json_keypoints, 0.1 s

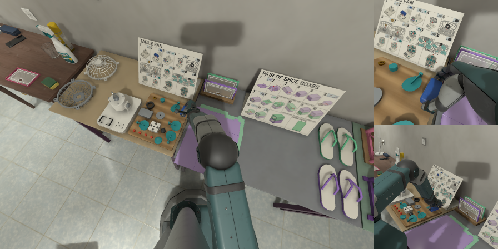R -72 709 74, -41 17 -90, 38 92 0, 64, tips 15 7 124, 21 86 125, 4 87 125. Base. Head 90 65. Camera -60 234 884, 0 42 -91, 100 0 0
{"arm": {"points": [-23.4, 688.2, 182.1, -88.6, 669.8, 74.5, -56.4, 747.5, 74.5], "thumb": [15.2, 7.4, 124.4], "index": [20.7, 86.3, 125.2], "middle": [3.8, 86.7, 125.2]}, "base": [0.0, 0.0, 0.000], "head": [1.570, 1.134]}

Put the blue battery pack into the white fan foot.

{"arm": {"points": [16.6, 681.3, 181.8, -46.2, 673.0, 74.2, -16.5, 735.4, 74.2], "thumb": [17.0, 35.7, 120.4], "index": [20.4, 67.5, 123.7], "middle": [3.9, 76.6, 123.6]}}
